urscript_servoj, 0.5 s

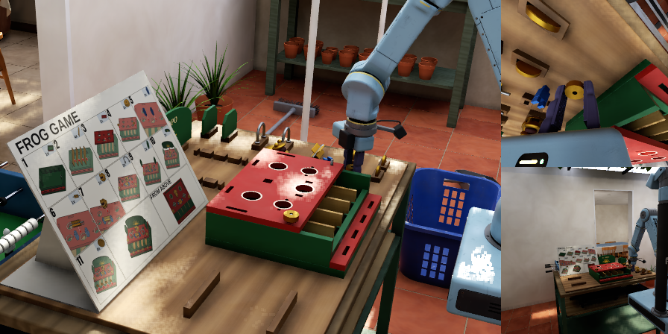R joints 6 23 3 131 -11 31 -56, 432 -25 59, 0 0 -100, -74 68 0, 26. Torso joints 533. Camera 147 1438 730, 31 -85 -42, -93 -36 5
servoj([0.1094, 0.3975, 0.0512, 2.2787, -0.1843, 0.5380, -0.9835])
rq_move(164)
set_torso([0.533])

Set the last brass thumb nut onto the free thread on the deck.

servoj([0.2047, 0.3310, 0.2364, 2.2136, -0.3190, 0.7033, -1.4829])
rq_move(255)
